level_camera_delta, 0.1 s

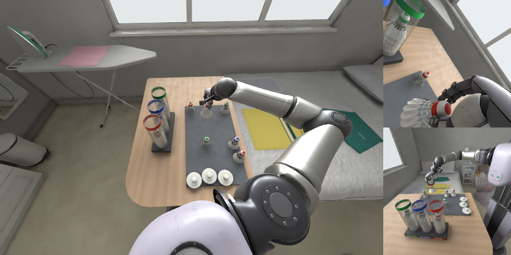R 82 477 445, 0 100 0, -25 0 97, 22, tips 13 19 105, 20 53 105, 5 54 105, -9 34 54. Base. Head -21 57. Camera 734, 0 84 54, 100 0 0

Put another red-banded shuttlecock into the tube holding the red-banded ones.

R440459475500484500496t500503499i500499500m500499500r500500500 B500500500
